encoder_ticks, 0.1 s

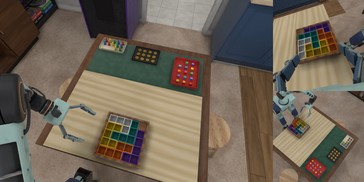R joints -12 38 36 119 -54 80 -12, 363 80 193, 7 -72 -69, -99 -10 0, 121. Torso joints 376. Base. Camera 246 -202 896, 47 17 -87, 36 -93 1
1913,2484,2461,3399,1432,2961,1911,121,376,0,0,2048

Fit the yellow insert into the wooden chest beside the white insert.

1914,2484,2461,3401,1430,2959,1912,138,376,0,0,2048
